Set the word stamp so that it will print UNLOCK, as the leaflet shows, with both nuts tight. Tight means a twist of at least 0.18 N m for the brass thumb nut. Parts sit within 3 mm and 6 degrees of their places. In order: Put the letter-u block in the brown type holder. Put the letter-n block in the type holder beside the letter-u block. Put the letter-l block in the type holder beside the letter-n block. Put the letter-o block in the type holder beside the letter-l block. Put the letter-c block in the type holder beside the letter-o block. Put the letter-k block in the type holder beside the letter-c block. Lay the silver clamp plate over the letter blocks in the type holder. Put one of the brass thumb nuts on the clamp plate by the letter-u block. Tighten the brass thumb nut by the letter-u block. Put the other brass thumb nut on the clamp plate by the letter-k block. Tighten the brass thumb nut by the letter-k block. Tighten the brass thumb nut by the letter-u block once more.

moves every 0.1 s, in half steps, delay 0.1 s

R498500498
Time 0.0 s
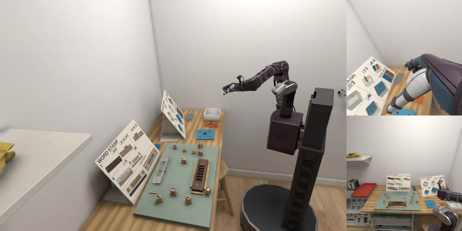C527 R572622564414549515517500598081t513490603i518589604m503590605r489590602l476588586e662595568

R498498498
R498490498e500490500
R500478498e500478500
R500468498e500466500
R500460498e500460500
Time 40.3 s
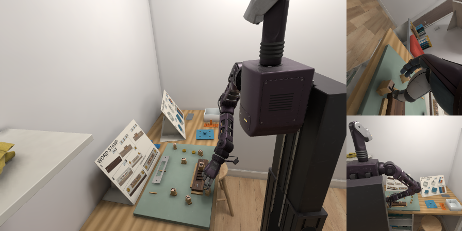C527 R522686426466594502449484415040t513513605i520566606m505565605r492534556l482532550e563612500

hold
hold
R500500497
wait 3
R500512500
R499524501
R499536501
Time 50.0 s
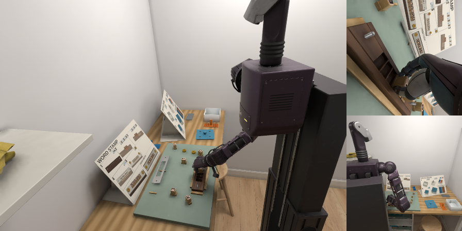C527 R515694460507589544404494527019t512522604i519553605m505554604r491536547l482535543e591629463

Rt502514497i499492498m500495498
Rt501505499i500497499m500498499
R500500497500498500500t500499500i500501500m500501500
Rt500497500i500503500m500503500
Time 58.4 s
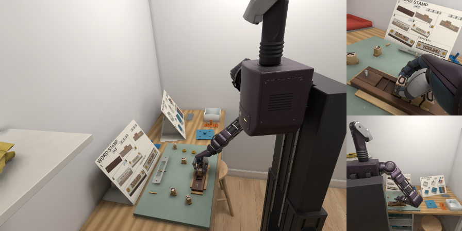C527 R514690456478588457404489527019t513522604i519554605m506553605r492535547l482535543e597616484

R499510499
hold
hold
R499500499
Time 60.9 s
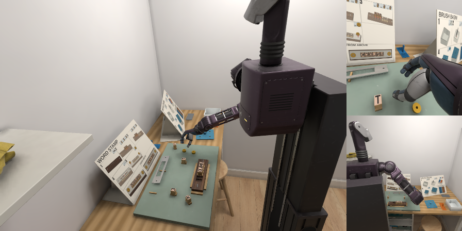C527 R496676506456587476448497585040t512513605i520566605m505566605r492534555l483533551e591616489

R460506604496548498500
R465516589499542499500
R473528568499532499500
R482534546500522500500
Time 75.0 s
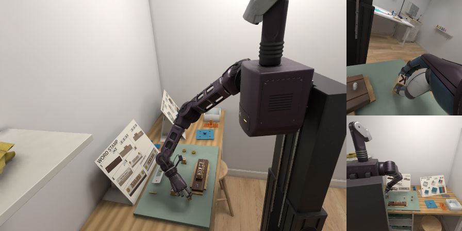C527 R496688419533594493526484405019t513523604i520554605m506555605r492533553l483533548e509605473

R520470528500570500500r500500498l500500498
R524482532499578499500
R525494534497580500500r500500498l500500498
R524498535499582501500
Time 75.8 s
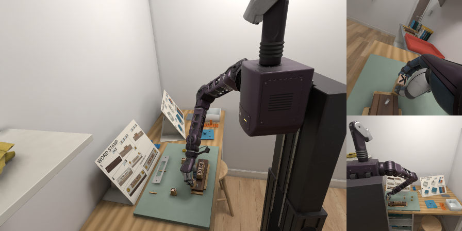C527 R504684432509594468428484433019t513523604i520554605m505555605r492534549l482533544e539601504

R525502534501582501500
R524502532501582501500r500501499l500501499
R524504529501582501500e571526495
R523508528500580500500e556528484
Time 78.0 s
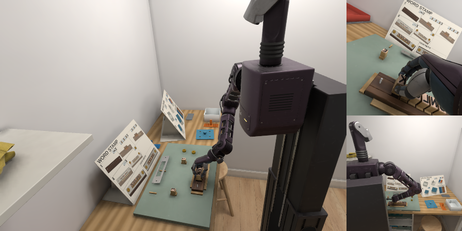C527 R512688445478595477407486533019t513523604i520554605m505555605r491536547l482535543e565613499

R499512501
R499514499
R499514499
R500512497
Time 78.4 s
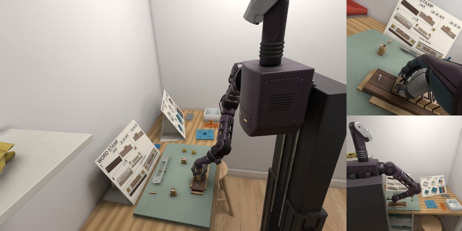C527 R512691446480595478407488534019t513523604i520554605m505555605r491536547l482535543e565614498

R500510497
hold
hold
hold
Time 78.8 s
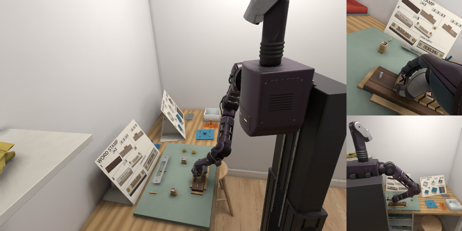C527 R512692446480595478407488534019t513523604i520554605m505555605r491536547l482535543e565615497

Rt501510498i499495499m500496499
Rt499500500i500499500m500499500
Rt500498500i500502500m500502500
Rt500496500i500504500m500504500
R499492499t500491500i500511500m500510500r500500501l500500501
R497482500501500499500t500491500r500498505l500499503
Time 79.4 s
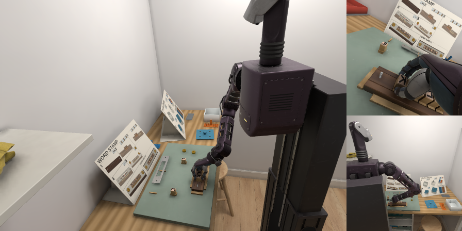C527 R512692446480595478407488534028t512518605i520559606m505559605r491536547l482535543e565614498

R488466505502498496500t500495500i500507500r500499504
R475458512502498496500l501499505
R453456526505498493500r501499503
R434460538508496490500l501499503e452460530
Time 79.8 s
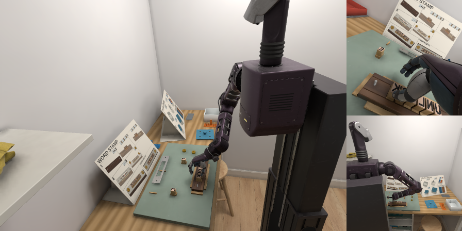C527 R507684449483596479406490533040t512513605i520566606m505566606r491534551l482533548e562610502

R414472548509492486500r500499503l500500501
R402484556511492485500l500500501
R394492561512492484500l500500501
R392496563512492484500r500500501
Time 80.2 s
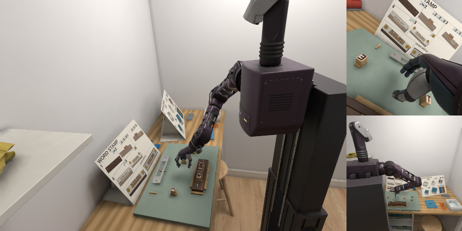C527 R488681461494599486404498527040t512513605i520566606m505566606r492533554l482533550e550603506

R395502560512492484500r500501501
R402508556512492484500e429484484
R418518547510494488500e436492477
R433526539509496492500
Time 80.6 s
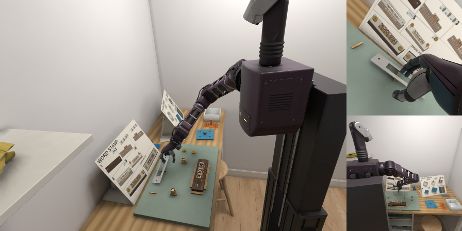C527 R469682473505600493403507522040t512513605i520566606m505566606r492534555l482533550e536600503

R455534528507498493500
R469536517504498496500
R484530509
R493520504501500499500
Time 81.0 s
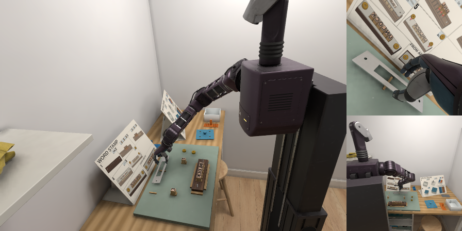C527 R461689478509600496403510521040t512513605i520566606m505566606r492534555l482533550e529603497

R499510501
hold
hold
hold
hold
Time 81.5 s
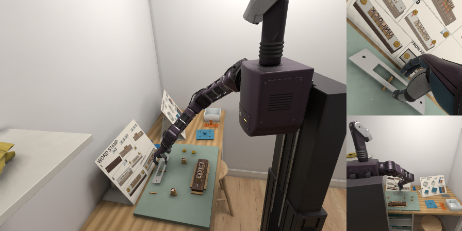C527 R461691478510599497403510521040t512513605i520566606m505566606r492534555l482533550e529603496

hold
R503498497
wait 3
Rt500499500i500501500m500499499
Rt500494501i498507501m500491496
Rt500486501i496515501m499478483
Rt500480499i495519499m500473467
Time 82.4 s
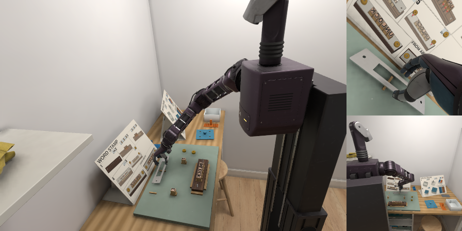C527 R461691478510599497403510521043t512510605i519570606m505561603r492534555l482533550e529603496

Rt501482498i495516497m500481467
Ri496509497m501491476
Rm501498488
Rm500500494
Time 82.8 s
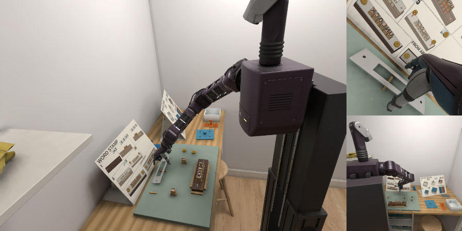C527 R461691478510599497403510521059t513490604i513588604m505537567r492534555l482533550e529603496

Rt500499500
hold
Rm500500499
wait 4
R499506499t500504501i500495501
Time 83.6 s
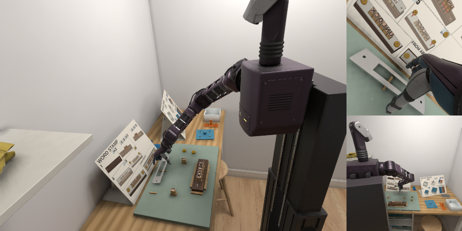C527 R461691478510599497403510521061t513489603i513589604m505537562r492534555l482533550e529603496

R499514499501500499500t500510499i500490498
R496522498502500496500t500512496i500490498
R493528498500502494500t499512491i500492494
R493530498500502494500t499506494i500495494
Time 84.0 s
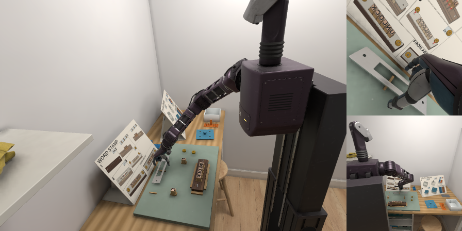C527 R461694478511599497403512521045t513500602i513578602m505537562r492534555l482533550e526606492

R494530497t499503497i500497498
R497524497t500504501i500495500m500500499r500500499l500500499
R500518497t500500498i500499498m500499500r500499500l501500500
R501512499t500504500i500496499r500500499
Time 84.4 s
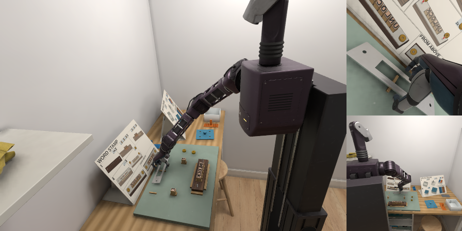C527 R459700478513599497403514522036t512506598i513573599m505537562r492534555l482533550e524608488

R501508499t501508499i501492498m500500497r500500498l500500498
R501504499t500499499i500502499m500501500r500500501l500500501
Rr500500501l500500501
Rt500494499i500506499m500500502l500500501
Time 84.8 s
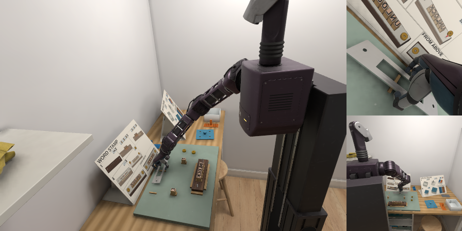C527 R459701478513599497403513522032t513509596i513570596m505537561r492534554l482533549e524609487

Ri499506499
Rt500499500
R500502500t500505495i500497496
R500504500i500495496
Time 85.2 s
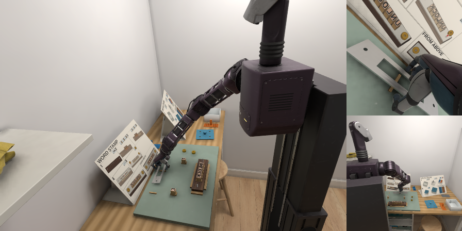C527 R459702478513599497403513522038t513505596i513574595m505537562r492534555l482533550e524609487

R500504497i500494497
R502502496t500505498i500495499
R503502497t501505499i501495500
R501502499t500503500i500499500
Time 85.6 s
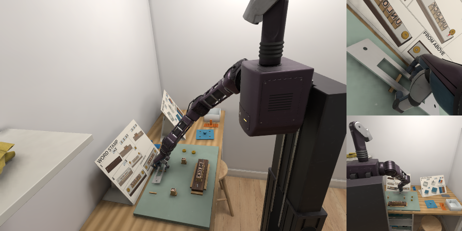C527 R459702478513599497403513522029t513511591i513568592m505537562r492534555l482533550e524610486

Ri501496499m500500499
Rt500503500i501495499m500500497r500500498l501500498
hold
Rt500505499i500494499m500500497r500500497
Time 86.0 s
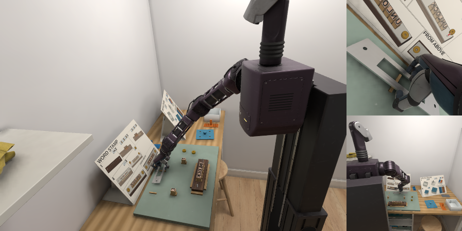C527 R459703478513599497403513522029t513511591i513568591m505537561r492534554l482533549e524610486

R503500497m500500497l500500498
R503498497
R501494499m500500498r500500498l500500498
R501490499
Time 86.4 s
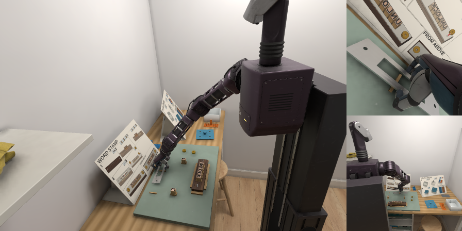C527 R459702478513599497403514522028t513512591i513568591m505537557r492534552l482533547e524609486

R500486497t500505499i501492498m500500498r500500498l501501498
R500484497
R501480499m500500498r500500498l500501498
R503472497
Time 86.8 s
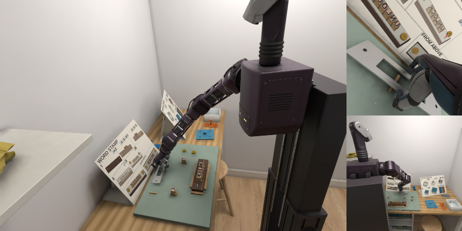C527 R459700478513599497403514522028t513512591i513568591m505537555r492534550l483534545e525608489

R507462496m500501498r500501498
R513452494e512470537
R524450491500502500500e519470542
R538452485501502501500e531474543
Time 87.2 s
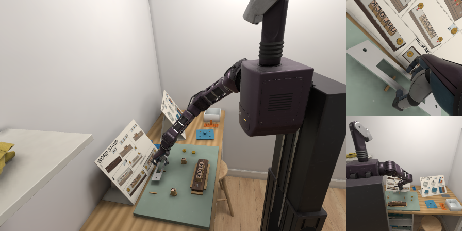C527 R461692477513599497403513522028t513512591i513568591m505538553r492534548l482534544e528603496

R552460480500502503500r500501499l500501499e539482540
R562468476501500504500e544486536
R573482474501502504500e545492529
R582492469501502504500
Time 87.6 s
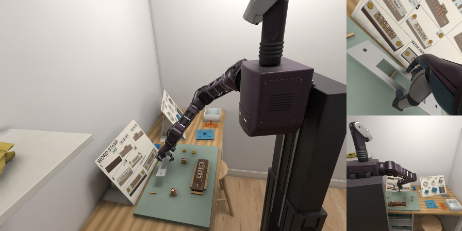C527 R472684473510599498403511524028t513512591i513568591m505538553r492535547l482535543e536600503

R587498467501502504500
R587498467500502506500
R587498467501502507500
R587500467503502506500
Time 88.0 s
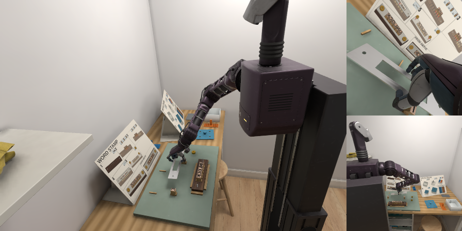C527 R489684467506600498404506525028t513512591i513568591m505538553r492535547l482535543e546601506

R582502469501502504500
R578506470501500504500e531508501
R568508474501500504500
R556512479501502504500
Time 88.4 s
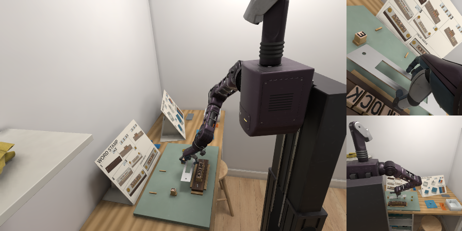C527 R505684461502600500404502526028t513512591i513568591m505538553r492535547l482535543e553603506

R543514482
R532514485
R523510490
R515508492501500501500
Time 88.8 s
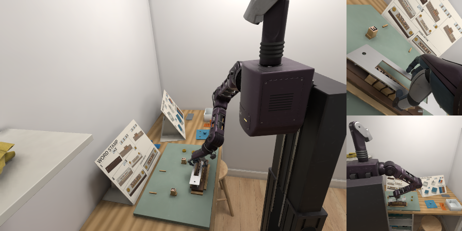C527 R514687458501600500404501527028t514512591i513568591m505538553r492535547l482535543e557606505

R507506496
R503502497
hold
hold
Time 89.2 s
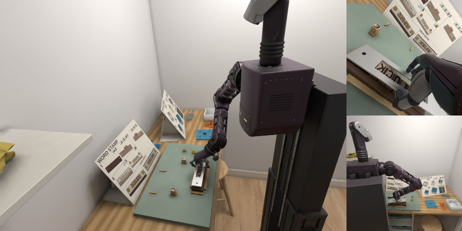C527 R515688458500600500404500527028t514512591i513568591m505538553r492535547l482535543e558607504

hold
Rt498506498r499501500
hold
R497500497
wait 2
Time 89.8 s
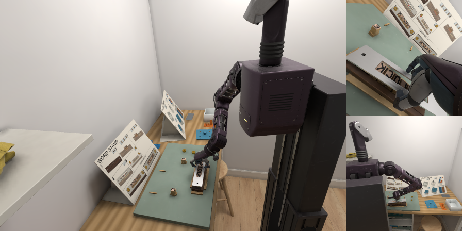C527 R515688458500600500404500527028t512512591i513568591m505538553r491536547l482535543e558607504

hold
R500498500497500500500
R500496500494500503500
R500492500490500504500
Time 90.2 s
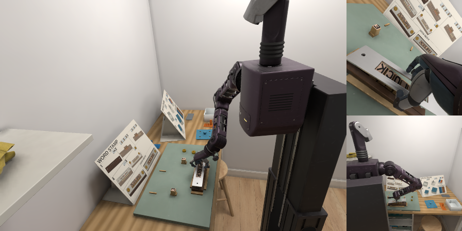C527 R515688458500600499404500527028t512512591i513568591m505538553r491536547l482535543e558606505

R501490499487500504500
R501490499487500504500
R500492500487500504500
R500492500488500505500
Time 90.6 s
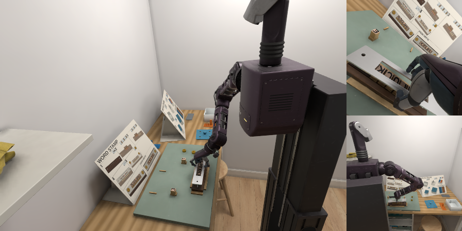C527 R515686457497600491404500527028t512512591i513568591m505538553r491536547l482535543e559603507

R500494500488500505500
R501502499490502504500
R500510500t500505498
R499516499
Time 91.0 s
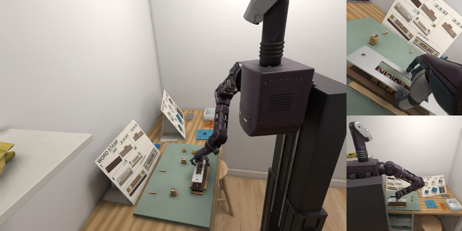C527 R515686458494598483404499528028t512512591i513568591m505538553r491536547l482535543e561602508

R499516499
R500514497
R500510497
hold
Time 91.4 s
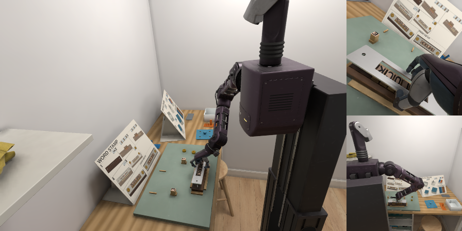C527 R515689458494598483404499528028t513512591i513568592m505538553r491536547l482535543e561604506

hold
hold
R500502500500498500500
R500502500501498501500
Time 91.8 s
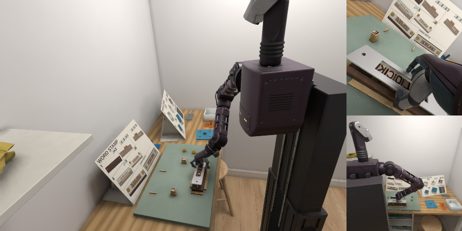C527 R515690457494598483404499528028t513512591i513568592m505538553r491536547l482535543e561604506

R501504499
R500506497
R500508497501500499500
R499508499
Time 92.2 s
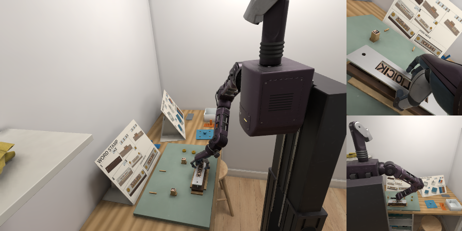C527 R516691458493598484404498527028t513512591i513568592m505538553r491536547l482535543e561605506

R499508499
R499506499
R500504497
hold
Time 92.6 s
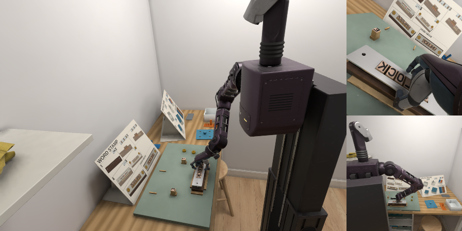C527 R515692458494599484404498527028t513512591i513568592m505538553r491536547l482535543e561606505

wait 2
R499500499
R499502499e493498501
R499504499
R499508499
